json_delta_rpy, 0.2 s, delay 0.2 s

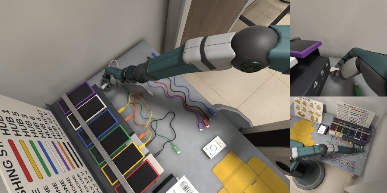R 700 467 42, 11 67 -73, 99 -14 3, 4, tips 16 34 125, 16 60 126, 7 45 62. Base. Camera 338 489 719, 26 -17 -95, -67 -74 -5

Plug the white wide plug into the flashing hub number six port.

{"arm": {"position": {"x": -0.3, "y": 0.9, "z": -0.1}, "grip": 0.00}}
